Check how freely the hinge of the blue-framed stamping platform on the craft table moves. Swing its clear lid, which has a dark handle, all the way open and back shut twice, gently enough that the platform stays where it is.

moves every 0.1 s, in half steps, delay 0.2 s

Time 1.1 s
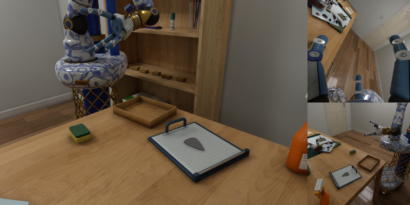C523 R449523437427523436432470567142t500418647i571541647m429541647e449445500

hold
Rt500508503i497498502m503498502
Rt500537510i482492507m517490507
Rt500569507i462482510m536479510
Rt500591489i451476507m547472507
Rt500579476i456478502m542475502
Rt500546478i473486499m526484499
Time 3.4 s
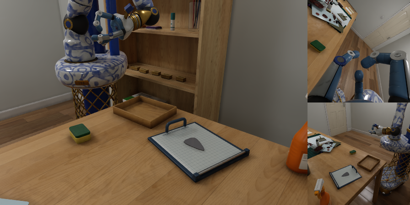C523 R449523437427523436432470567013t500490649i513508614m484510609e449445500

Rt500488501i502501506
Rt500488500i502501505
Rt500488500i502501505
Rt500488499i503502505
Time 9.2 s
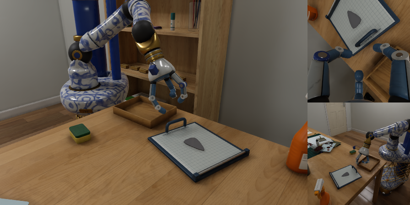C523 R515573408540584464436554555042t500476636i539522647m484510609e476504509

hold
hold
hold
R506508499495500497500
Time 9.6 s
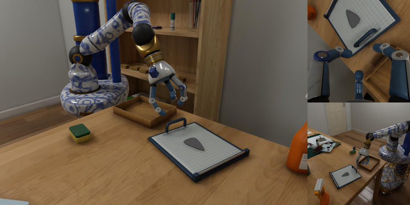C523 R515574408540584464436554555042t500476636i539522647m484510609e476505509

R509514497488500492500
R514520497481500490500
R515524495474500488500
R516526498473500487500
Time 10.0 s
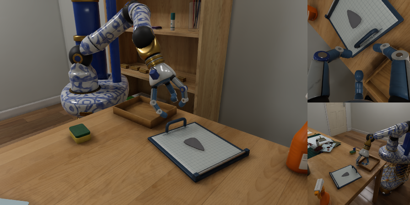C523 R517576407543580459438560552043t500476636i539522647m484510609e476505511

R511522498474500488500
R508518498478500490500
R506512499483500493500
R501506498491500496500
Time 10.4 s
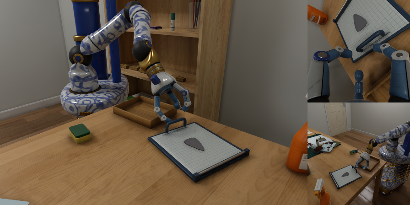C523 R520581406550567445444573539043t500476636i539522647m484510609e478507515

hold
R500500500
hold
hold
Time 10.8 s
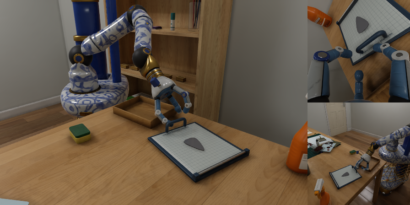C523 R521581406551562441446577534043t500476636i539522647m484510609e480509517

R508502498495498497500
R518504495491498496500
R522504495488498497500
R520502494486496496500
R516502494
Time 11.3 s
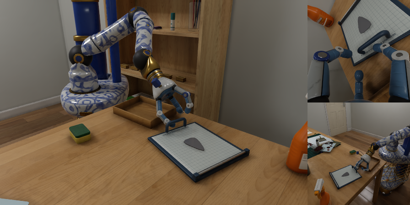C523 R523582405553559439447579530043t500476636i539522647m484510609e482514518

R512500496494498498500
R506494499493496500500
R501488503492492502500
R496480502485484505500i501499500
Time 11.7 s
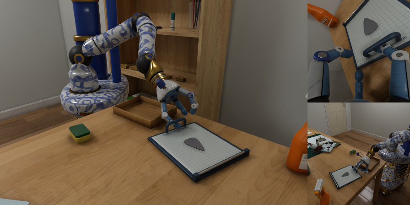C523 R527582404555554437448582524043t500476636i539523647m484510609e485518519

R496474502480478506500i501498500
R494474501476474508500i502497500
R496476499474474507500i502496500
R495478497472474506500i502496500
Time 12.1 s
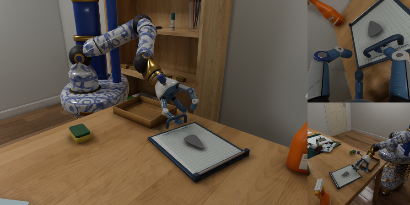C523 R526577405562549438443582507043t500476636i539523647m484510609e486521521

R495482497472474503500
R496484495472474503500i501498500
R496482492472474503500i500501500
R494484491473472504500i499503500
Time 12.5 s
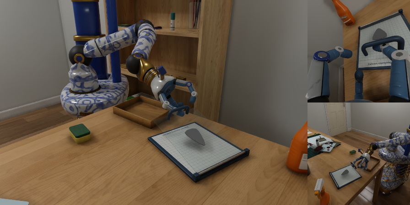C523 R526573404571539442441578479043t500476636i540520647m484510609e489528519

R495484489472472506500i498504500
R496482488472472506500i499504500
R495484485473474509500
R496484481473478511500i503499500
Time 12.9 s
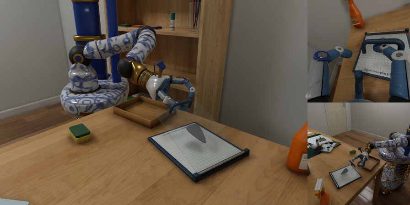C523 R525569403581531450444568452043t500476636i537524647m484510609e490534512

R498484477471480515500i505496500
R499482473472484517500i507493500
R502480468472492520500i507492500
R509478465477504523500
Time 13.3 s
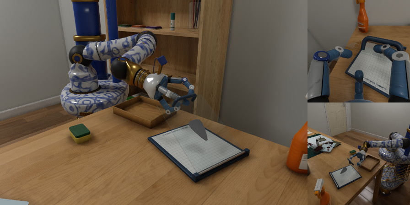C523 R524566399585530457448550431043t500476636i539523647m484510609e490538504

R516478465485518526500i501499500
R518476466492526526500i496505500
R519474467495528526500i492511500
R519476467501530524500i492511499
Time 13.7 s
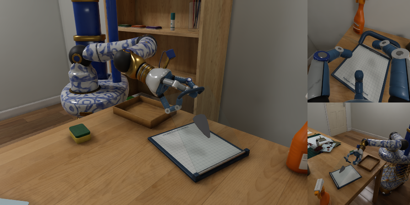C523 R527561391576538448436530429044t500476636i543517647m484510609e491540505

R521478468503532521500i492511499
R521480468502536516500i497505499e501508498
R518480469497538508500i503498501
R513484470491538503500i511491501
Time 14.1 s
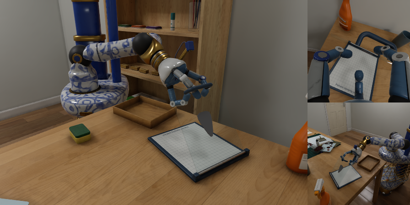C523 R530557384556550434419518445042t500476636i532529646m484510609e491540505

R510482473483534503500i513492501
R508482481473522504500t500501497i509492500
R502482489467512507500t500498498i500499500
R495482489465502513500t500501497i496502500
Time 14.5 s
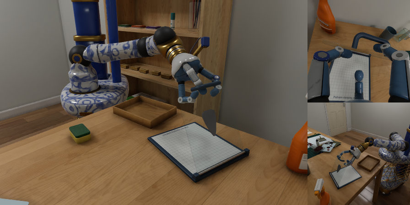C523 R533553377534544417406509467044t500476635i543520647m484510609e492546505

R492482487466494519500t500501500i493505500
R486482481470490521500t500503498i495503500
R481484478474486521500t500503497i499501500
R479486477479486517500t500501497i501499500
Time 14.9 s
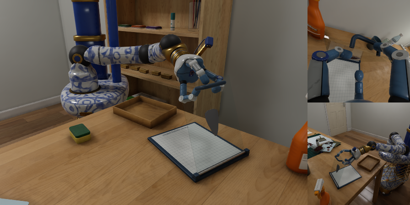C523 R532549374532528409407492465042t500476633i538523647m484510609e493554507

R482488481485488512500t500499498
R490492489t500498498
Rt500498498
R500498500500498500500t500498498
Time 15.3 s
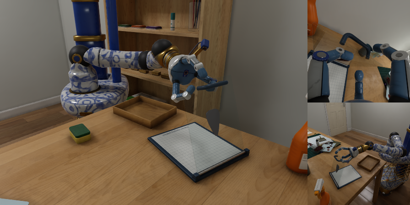C523 R528546370537520409412476459041t500478630i538523647m484510609e492559503

Rt500500499
Rt500501500
Rt500503501
Rt500504502
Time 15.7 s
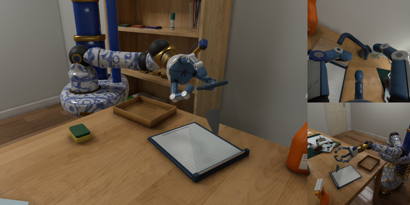C523 R528546370538520410413476458042t500476628i538523647m484510609e492559503

Rt500504503
Rt500502503
Rt500499503
Rt500496502
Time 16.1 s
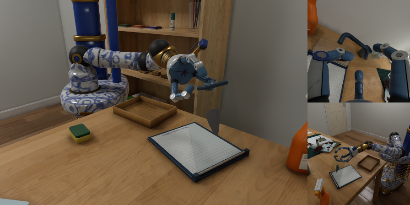C523 R528546370538520410413476458039t500481630i538523647m484510609e492559503

Rt500493501
Rt500492500
Rt500493498
Rt500496498
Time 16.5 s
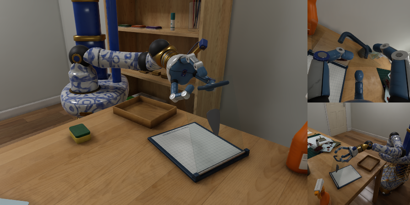C523 R528546370538520410413476458042t500476632i538523647m484510609e492559503

Rt500502497
Rt500509496
Rt500514494
Rt500515494
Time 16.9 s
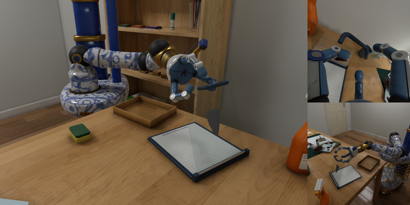C523 R528546370538520410413476458044t500473629i538523647m484510609e492559503

Rt500511497
Rt500503502
R497500498t500491508
R486498488502496494500t500481511
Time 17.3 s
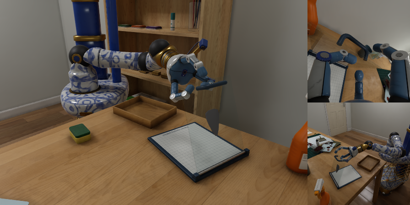C523 R528546370538520410413476458033t500489624i538523647m484510609e492559503

R475496479505490489500t500480511
R461496468508486484500t500480507
R454500458508482477500t500487503
R459508454509478472500t500499498
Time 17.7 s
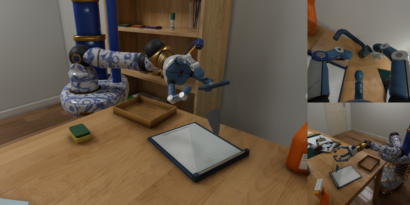C523 R525545367544520412413482453046t500470636i539523647m484510609e491559497

R469518456507478471500t500511497
R488526468506480468500t500520495
R508536481508480467500t500522494
R519540489511482469500t500521492
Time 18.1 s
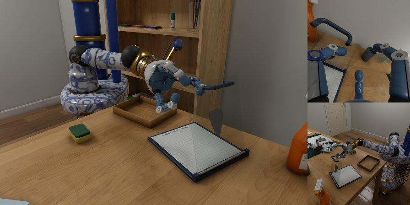C523 R517548358559515421420503441047t500469635i539523647m484510609e486561485

R523544491513484470500t500507497
R523544494514484471500t500493503
R522544495518484473500t500486505
R521540497521484475500t500487503
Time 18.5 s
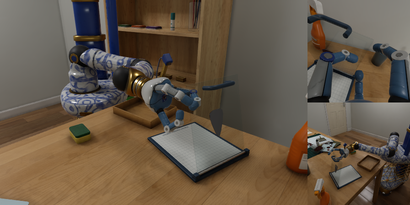C523 R522556356571506430431526432033t500489628i539523647m484510609e484564480

R523540498523484477500t500489501
R523540498523484479500t500490499
R522538500525484483500t500493498
R517530499522488485500t500499497
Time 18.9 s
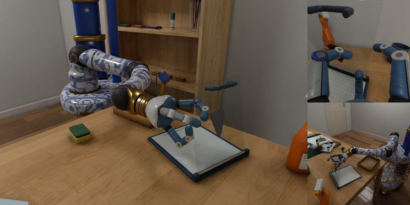C523 R527565356579502439446548431044t500473632i539523647m484510609e481565474

R513522499517494489500t500509496
R507512500511500495500t500517494
Rt500519493
Rt500514496
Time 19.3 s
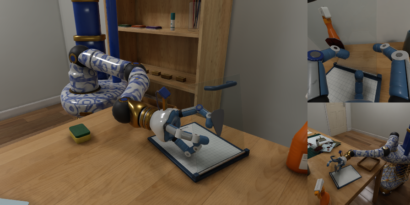C523 R530571356584502445456562436043t500474629i539523647m484510609e479564471

R500500500t500505501
Rt500498501
Rt500486507
Rt500485508
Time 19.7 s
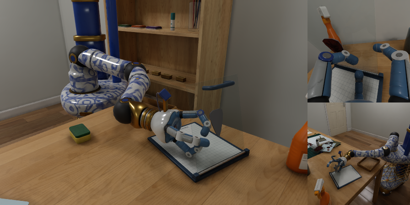C523 R530572356583503445456563436033t500490624i539523647m484510609e479564472

Rt500482509
Rt500482507
hold
Rt500498500
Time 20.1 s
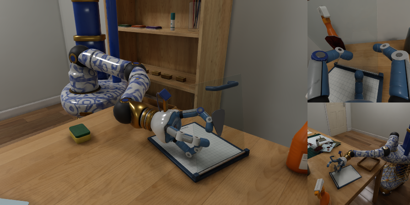C523 R530572356583503445455563436045t500472633i539523647m484510609e479564472

Rt500511497
hold
hold
R503506499505504496500t500503499
